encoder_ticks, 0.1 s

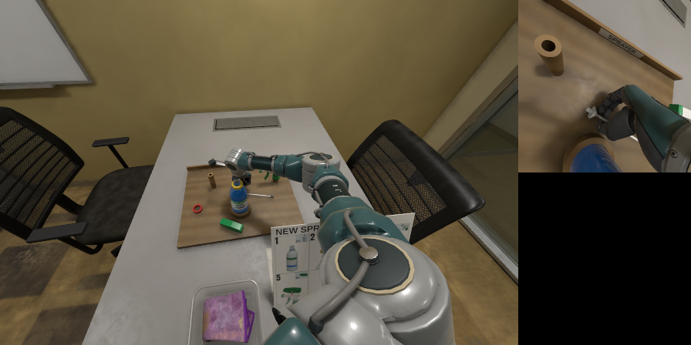R joints 54 45 -73 67 58 -68 71, 581 -308 39, -30 28 -91, 64 -65 -41, 15, tips 15 32 124, 24 62 125, 7 62 125, -10 40 66, -21 39 60. Torso joints 760. Base. Head -39 47. Camera 116 -55 731, 53 -43 -73, -63 -78 0
2667,2561,1215,2806,2703,1277,2853,15,15,32,124,24,62,125,7,62,125,-10,40,66,-21,39,60,760,0,0,2048,1603,2581

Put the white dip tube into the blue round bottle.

2665,2560,1215,2804,2703,1279,2854,16,15,32,125,24,62,125,7,62,125,-10,40,66,-21,39,60,760,0,0,2048,1604,2582
